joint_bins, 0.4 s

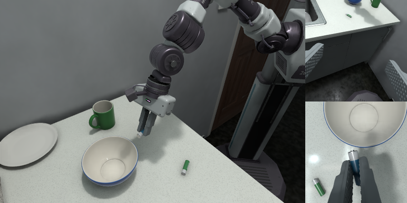R joints -22 132 -18 90 -30 19 -31, 476 -637 113, 31 -23 -92, -55 -84 3, 12. L joints 87 50 -38 142 -61 18 -58, 358 24 286, 13 -86 -49, -99 -16 1, 104. Torso joints 693. Camera 854 -561 536, -78 -10 -62, -13 99 1

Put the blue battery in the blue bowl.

61 125 158 43 135 160 147 0 128 128 128 129 128 128 129 255 128
